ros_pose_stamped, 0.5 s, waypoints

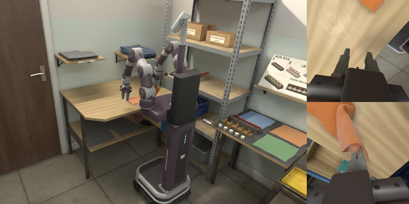R 439 -209 955, 10 1 -99, 75 -66 7, 2. L 417 159 901, 9 0 -100, -93 -36 -9, 38. Base. Camera -1127 1117 1744, 69 -58 -43, -62 -78 6
right_pose: {position: {x: 0.4389, y: -0.2090, z: 0.9547}, orientation: {x: 0.909, y: 0.414, z: 0.048, w: 0.018}}
right_gripper: {position: 0.0025}
left_pose: {position: {x: 0.4172, y: 0.1589, z: 0.9007}, orientation: {x: -0.825, y: 0.564, z: -0.037, w: 0.027}}
left_gripper: {position: 0.0379}
base: {forward: 0.0000, left: 0.0000, turn_left: 0.000}

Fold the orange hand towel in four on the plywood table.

right_pose: {position: {x: 0.4394, y: -0.2492, z: 0.9215}, orientation: {x: 0.815, y: 0.577, z: 0.038, w: 0.025}}
right_gripper: {position: 0.0000}
left_pose: {position: {x: 0.4239, y: 0.1048, z: 0.8858}, orientation: {x: -0.762, y: 0.646, z: -0.035, w: 0.027}}
base: {forward: 0.0003, left: 0.0000, turn_left: 0.000}
